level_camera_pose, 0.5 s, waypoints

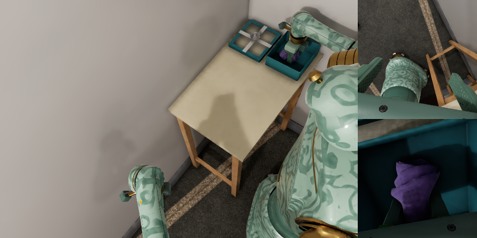R 334 1139 838, 0 100 -1, 64 1 77, 30. L -203 980 212, 0 100 0, -7 0 100, 110. Base. Camera 1161, -13 89 44, 99 15 0
R584785460500600499564501577030 L449745303500600500493500600110 B500500500

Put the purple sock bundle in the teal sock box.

R584784460500600499564501577088
